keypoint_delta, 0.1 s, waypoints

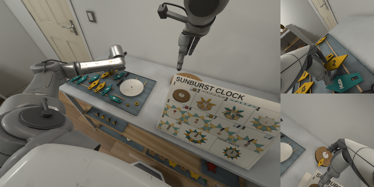R 162 221 372, 0 100 0, 44 0 90, 104, tips 9 -10 133, 25 112 135, 7 113 135, -11 113 131. L -225 514 649, 0 100 0, 87 0 -49, 13, tips 16 -30 122, 18 -70 124, 7 -47 75, -11 -43 67. Base. Head 26 49. Camera 1401, 0 76 65, 100 0 0

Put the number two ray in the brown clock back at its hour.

R500500499501500500501499500 L520470490487500503513500497t500495499i501505499m500500497r500500497 B500500500
